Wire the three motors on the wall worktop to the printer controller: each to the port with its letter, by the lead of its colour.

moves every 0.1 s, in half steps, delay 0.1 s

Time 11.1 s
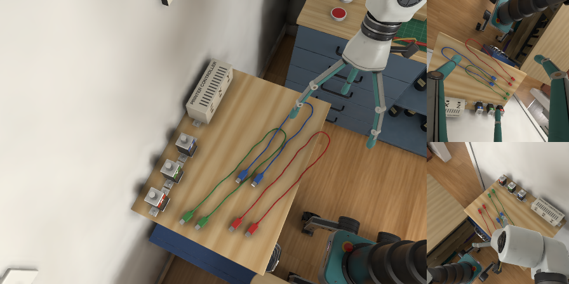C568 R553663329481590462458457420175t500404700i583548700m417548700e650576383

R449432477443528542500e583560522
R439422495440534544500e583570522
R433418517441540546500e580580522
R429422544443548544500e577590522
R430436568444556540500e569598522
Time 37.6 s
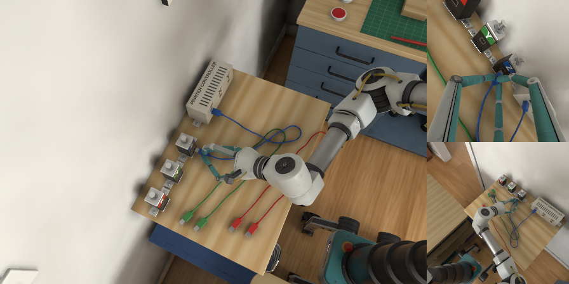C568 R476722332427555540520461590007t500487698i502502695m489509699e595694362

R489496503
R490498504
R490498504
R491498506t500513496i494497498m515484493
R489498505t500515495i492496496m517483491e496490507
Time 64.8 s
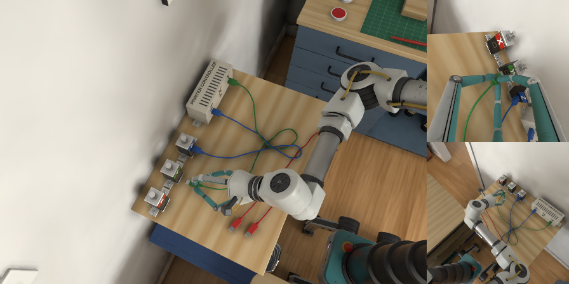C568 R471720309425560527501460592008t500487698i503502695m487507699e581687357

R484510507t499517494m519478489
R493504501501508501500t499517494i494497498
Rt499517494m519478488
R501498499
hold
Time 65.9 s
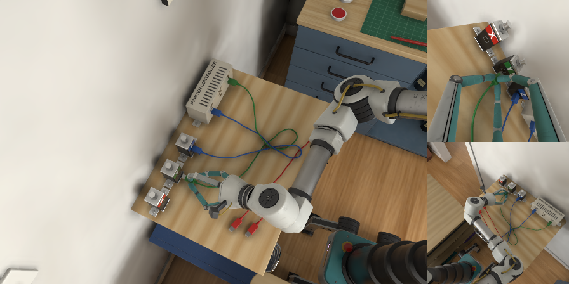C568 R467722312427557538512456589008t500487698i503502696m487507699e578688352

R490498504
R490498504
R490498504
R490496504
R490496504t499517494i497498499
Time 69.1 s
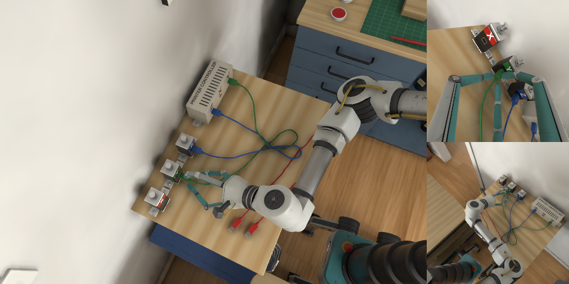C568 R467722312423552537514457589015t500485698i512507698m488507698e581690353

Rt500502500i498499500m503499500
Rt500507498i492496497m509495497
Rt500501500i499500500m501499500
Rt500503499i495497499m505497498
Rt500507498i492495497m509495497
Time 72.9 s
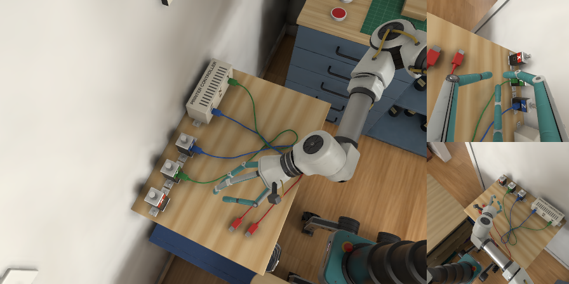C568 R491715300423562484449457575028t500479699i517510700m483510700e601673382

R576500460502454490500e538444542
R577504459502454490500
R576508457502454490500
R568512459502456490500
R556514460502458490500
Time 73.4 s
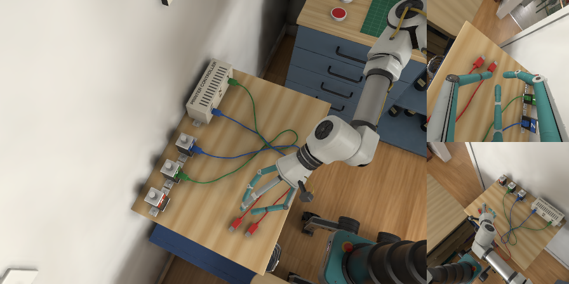C568 R510716289439568459423461550028t500479699i517510700m483510700e609661391

R539516468502466490500
R522516476502474493500
R509512486501484496500
R503506492
hold
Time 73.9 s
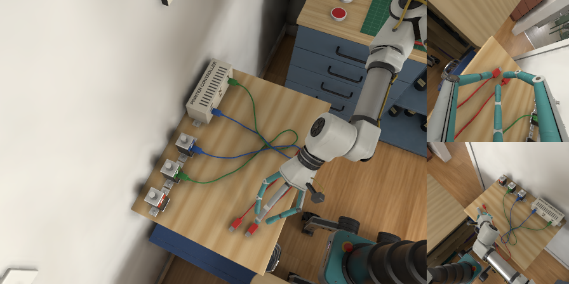C568 R515720284451571449413464535028t500479699i517510700m483510700e607656392

hold
R492500489
R485504481
R478512474e473508487
R478522474
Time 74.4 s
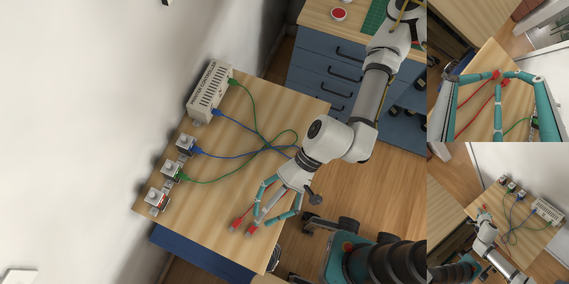C568 R513721282451571449413464534028t500479699i517510700m483510700e604657390

R485528479
R492532486
R497528491
R499522496
hold
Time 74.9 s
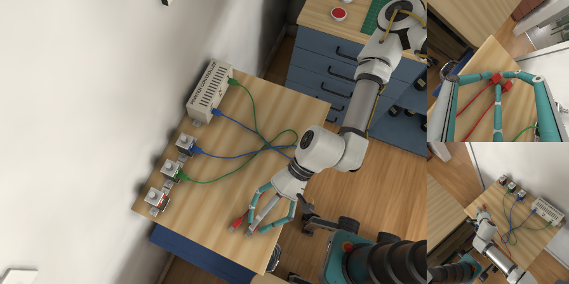C568 R511727280451571449413464534028t500479699i517510700m483510700e601662387

hold
R501500499
Rt500504501i495497500m505497500
hold
Rt500505500i495497499m505497499
Rt500503499m503498499
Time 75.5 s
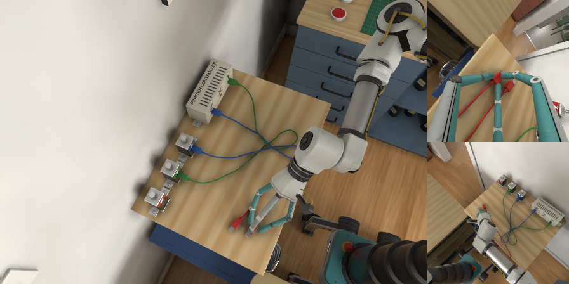C568 R511728280451571449413464534018t500483700i512507699m487508700e601662387

Rt500508497i491495497m510494496
R501498496t500511496i487493495m514491494
Rm513490495
Rt500511497i492495497m513488494
Rt500512496i492495496m515486493
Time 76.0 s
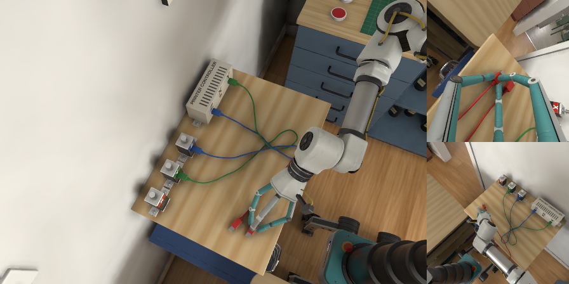C568 R511728280451571449413464534009t500486699i505503697m489509699e601662387

hold
hold
R499484504500506500500i493496497m515485492
R497466514499512501500
R491446537500524503500
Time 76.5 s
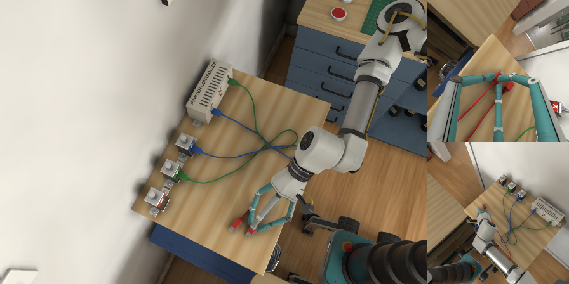C568 R510726281449571450414464537008t500486698i504503696m489508699e602662388

R486436558499532504500
R480436583499538504500i494497498m514484492e549474528
R479442599500540506500e556474529
R480450611500540506500
R481458616500540506500i495498499m514483493
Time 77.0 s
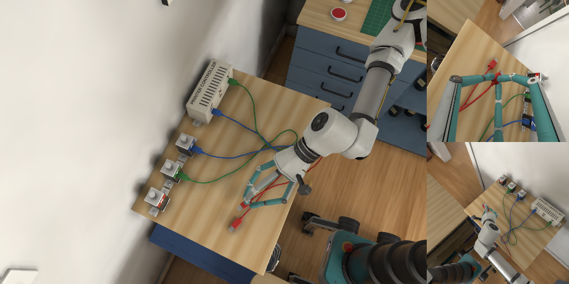C568 R506713299436568465428462558008t500486699i504502696m489508699e612658393

R484466619500542506500
R486476620500542506500
R490486621500542506500e561490514
R491492623500542506500m515482492e556490512
R495498622500544506500e551492509
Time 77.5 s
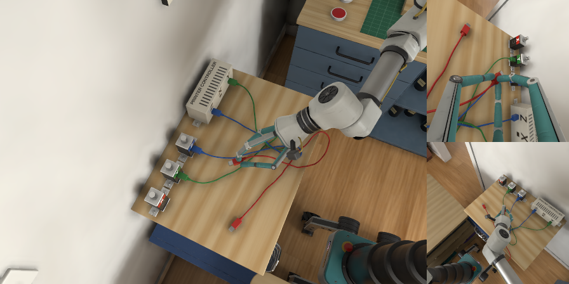C568 R502709328426566486450460577008t500486699i503502696m489507699e624656396

R497504620500544506500
R500512620500546506500t499513495i497499499m515482491
R501522619500546506500
R501530616500546506500
R503536609500546506500
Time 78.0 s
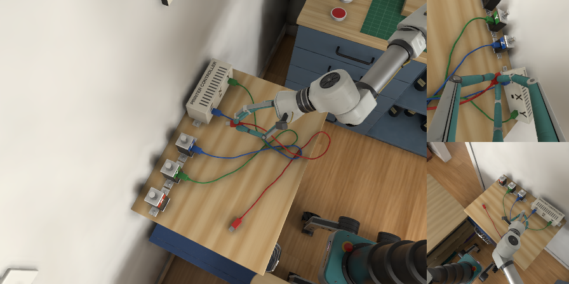C568 R501712356423563511480460589008t500486698i503502696m488507699e632658397

R500538595500544506500e509520494
R496540579500540506500t499514496i498500500e496522493
R489534558501534504500
R485528537501526504500
R487516518
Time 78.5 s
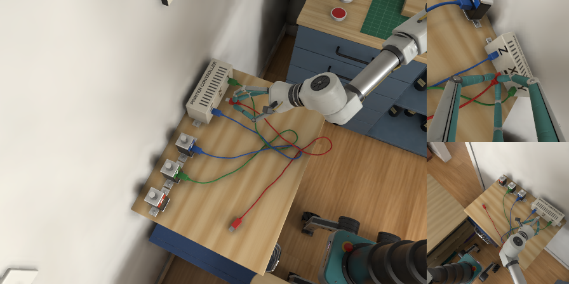C568 R500720374427560532507460591008t500486699i504502697m489507699e631663395

R494506506t499514495i497499499m516481491
Rt499515495m517481490
R501496499500502500500t499515495m517480490
Rt499516495i496499499m518480490
Rt499516494m518479489
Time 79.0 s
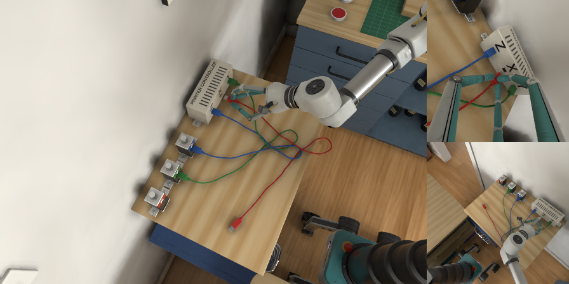C568 R499721375428560535510460591008t500486699i503502696m489507699e629665394

Rt499517494i495498498m519479489
R497498497501502501500t499517494m518479489
R492498500501504501500t499517494
R490500501501504501500t499516494
R489498503
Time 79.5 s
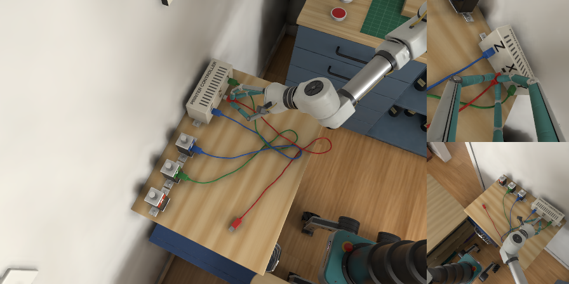C568 R498721376428559536512460591008t500486699i503502696m489507699e628666394

R491498503t499517494
R491496503
R490496504t499516494i496498499
R490496504
R490496504
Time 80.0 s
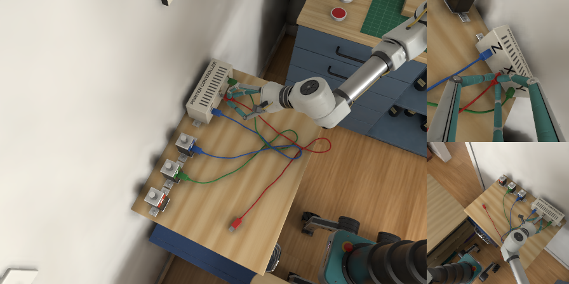C568 R496721377428559536513460591008t500486698i503502696m488507699e627666393

R491496503
R487498504t499518494i494497498m521478488
R486498505t499519493
R484498507t499518494m521479488
R487496507t499518494
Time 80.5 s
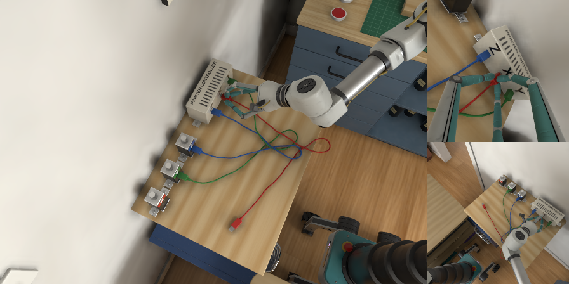C568 R494721378428559536512460591008t500485698i502502696m488506699e625666393

Rt499518494m521479488
Rt499518494i496498499
Rt499519493
Rt499519493
R491498506t499519493
Rt499514495i497499499m517485491
R494498503t500505499i499500500m506495498
R497498500t500499500i501500500m500500501
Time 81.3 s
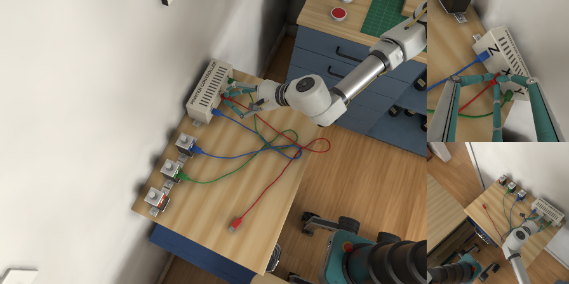C568 R494721378428559536512460591008t500484699i502501695m487505699e625666393

R500498497t500499500i502501500m499501500
R503498494t500499500m499501500
R510498490503500506500t500498500i503502501m498501500
R517498489506498509500t500497500i503502501m497501500e520500503
R526502486507496513500
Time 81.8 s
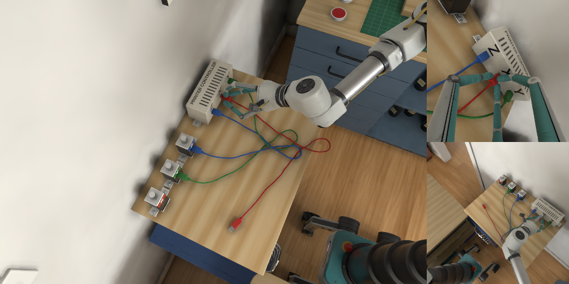C568 R494721378427557537513459590016t500480699i505503696m484507699e626667393

R529502483507496513500i508505501m498502499
R523504486t500501500i509506502m499502500
Ri508505502
Rt500500501i505503502
hold
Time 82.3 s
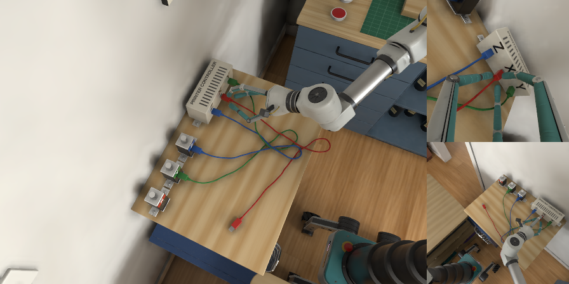C568 R498721376423552537514457589027t500480699i516509699m482510699e630668393

hold
R499500496t500503500i499499500m502500500
Rt500503499i498499499m503499499
R496502496t500508497i491495497m509495497
Rt500504500i497498500m503498500
R500498497m501500501
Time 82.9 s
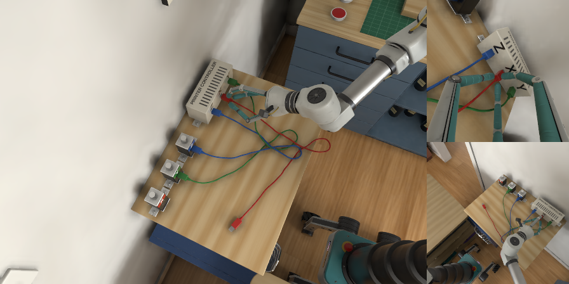C568 R497722376423552537514457589013t500487698i511506697m488506698e630668393

Rt500499501i500500501m500500501
Rt500507498i491495497m510495497
Rt500501500i500500501m500500501
Rt500505499i495497499m505497499
Rt500497501i502501502m496502502
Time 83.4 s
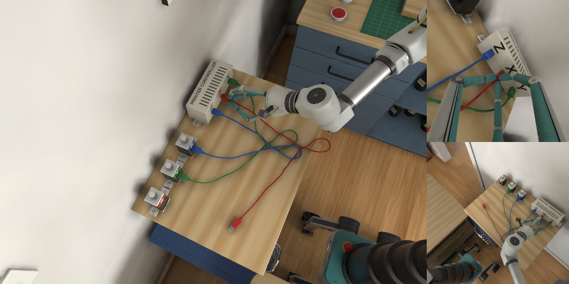C568 R497722376423552537514457589006t500490698i507504698m492505698e630668393

Rt500501500i498499500m503498500
Rt500507498i492496497m509494497
Rt500514495i484491493m518490492
Rt500512496i488493495m515491494
R494498500t500504499i497498499m507496497
R490496504m506497498
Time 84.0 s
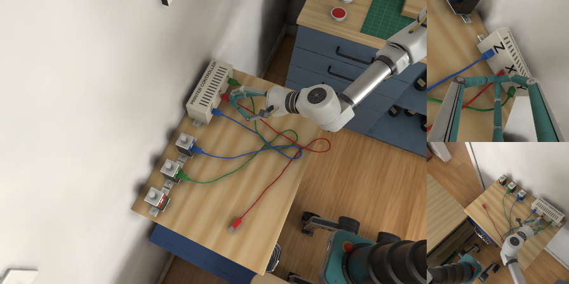C568 R498722376423552537514457589000t500494697i502502697m494503698e630668393

R489494508t500504499i497498499m507496497
R487492513t500503500i499499501m505498499
R486492514t500502500i500499500m505499499
R483492517t500502500m504500500
R481494518t500501500i501500500m503501500
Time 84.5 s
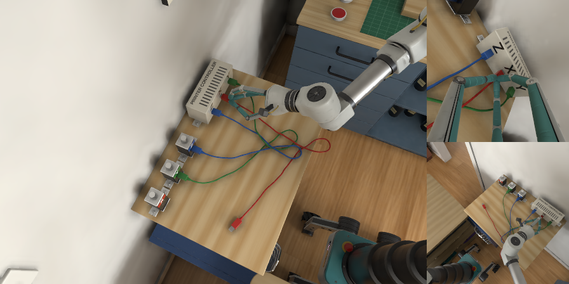C568 R497721376423552536513458590001t500492698i504502698m493501698e630667393

R480494520i501501501m502503501
R483496514t500500501i501501501
R483496514t500501500
Rt500502500i499499499m502501500
Ri500500499m502502500
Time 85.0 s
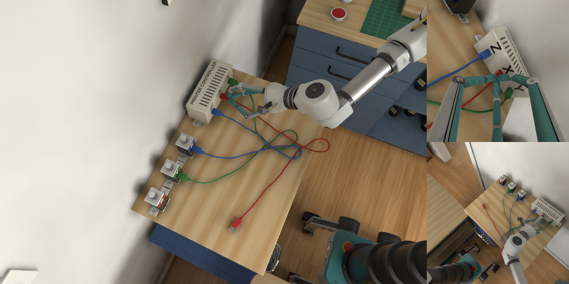C568 R496721377423553536513458590001t500491698i505503698m493501698e630667393

Rt500504499i497498498m505500499
R484496513t500506499i495497498m507499498
R489496508t500502500i499500500m503502500
R494498503t500494501i508505501m495506501
R503498497t500490502i513508502m490509502
R510496490501500501500t500489502i512507502m489509502
R516488476501490499500t500492501m494504501e520482509
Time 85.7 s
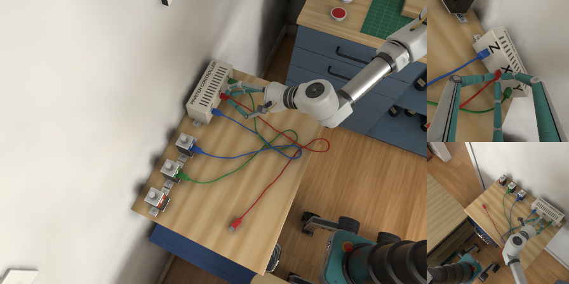C568 R496721378423552537514457589023t500481699i516509699m484509699e630667393

R519472462503478497500t500498500e528466515
R512466444503466494500
R504472427502458493500t500501500
R497476411500454492500
R494482400502454490500
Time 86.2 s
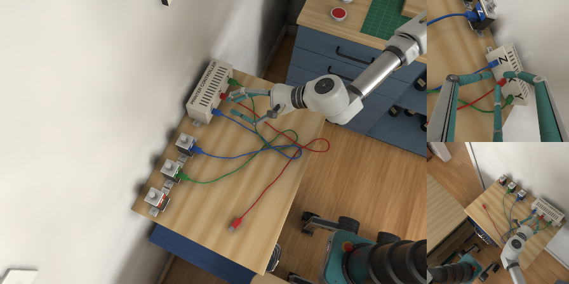C568 R498716365419555519491456589028t500479699i518510699m483510699e634661396

R494484391502454490500e484478507
R495488385502454490500e477478505
R499490381502452490500e474478505
R502492378502452490500e466480502
R506496374502452490500e460484499
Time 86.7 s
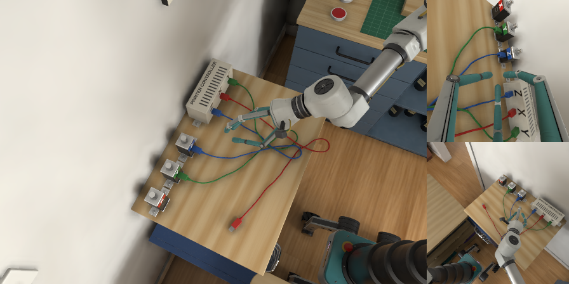C568 R497714339421561491458457580028t500479699i518510700m483510699e628658396

R507498373502454490500e453482498
R510500370502454490500e446480496
R513502370502454490500e441480493
R517506372502452490500e436474492
R519508376502452490500
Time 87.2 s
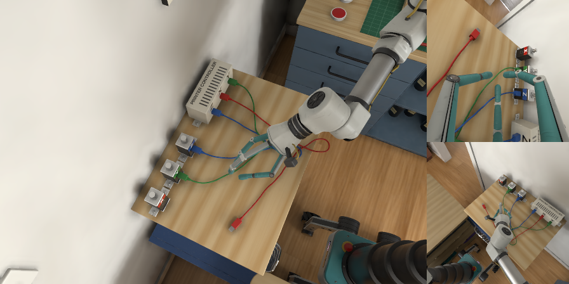C568 R500715310433566467431460560028t500479699i518510700m483510699e615654395

R519510384502456490500
R516514398502460490500
R510518424502466493500
R502516451500472494500
R500512475
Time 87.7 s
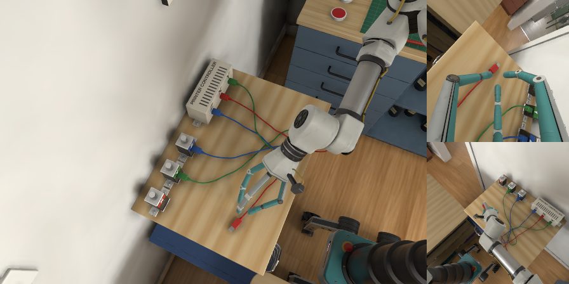C568 R504719289449570450414464537028t500479699i518510700m483510699e601650391

R500504489500492497500
hold
hold
hold
R493500490
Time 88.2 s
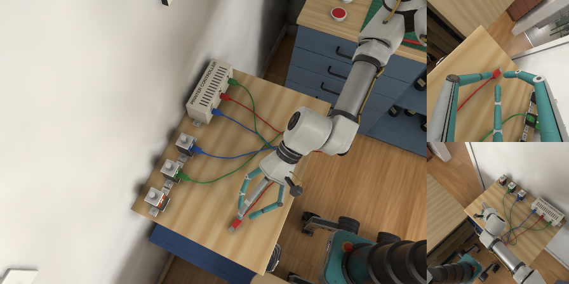C568 R504720288452571448413465534028t500479699i518510700m483510699e599648390

R486504480
R479514473
R479522473
R485530479e482520487
R490532487e490520490
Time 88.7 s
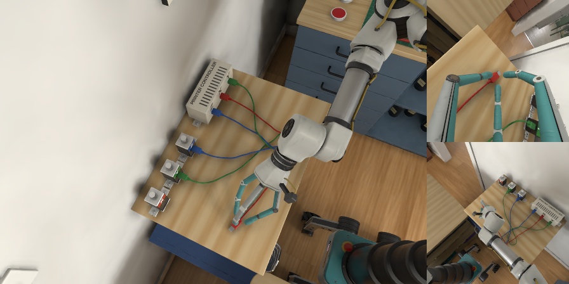C568 R500723284452571448413465534028t500479699i518510700m483510699e595651387

R497528494e499520493
R500520497e503514497
R500512497e503506500
R501506496
hold
